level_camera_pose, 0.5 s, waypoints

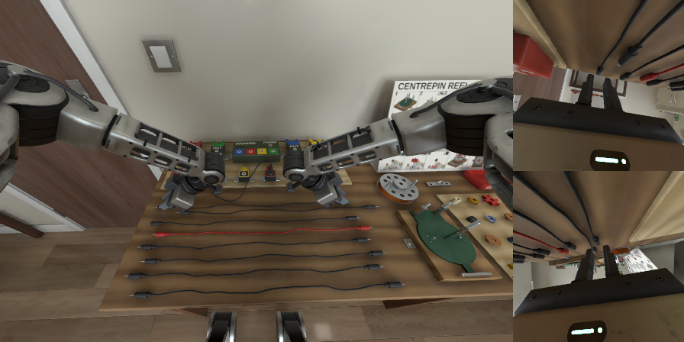R 256 428 294, 77 64 1, -3 1 100, 18. L -266 429 278, -77 64 -3, 4 0 -100, 18. Base. Head 0 47. Camera 465, 0 73 68, 100 0 0
R564607324577564501497501600018 L434607319423564497504500400018 B500500500 E500500

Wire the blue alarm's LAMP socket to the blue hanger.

R567611324577564501497501600018 L430612319
